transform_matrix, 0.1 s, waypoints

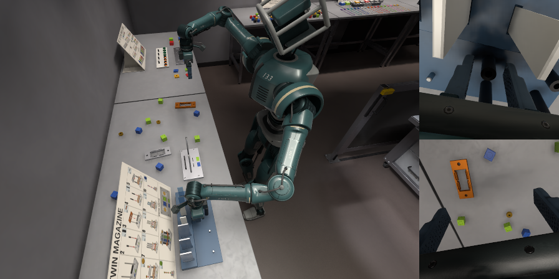R 422 -299 327, 0 0 -100, 0 100 0, 110. L 487 402 30, 0 0 -100, 2 -100 0, 40. Base. Camera 486 767 919, -11 -66 -74, -98 18 -1
right matrix: -1.000 0.000 0.001 0.422 0.000 1.000 0.001 -0.299 -0.001 0.001 -1.000 0.327; gripper: 0.110
left matrix: 1.000 0.019 -0.003 0.487 0.019 -1.000 0.004 0.402 -0.003 -0.004 -1.000 0.030; gripper: 0.040
base: 0.000 0.000 0.000

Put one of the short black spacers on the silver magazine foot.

right matrix: -1.000 0.000 0.001 0.422 0.000 1.000 0.001 -0.299 -0.001 0.001 -1.000 0.326
left gripper: 0.012
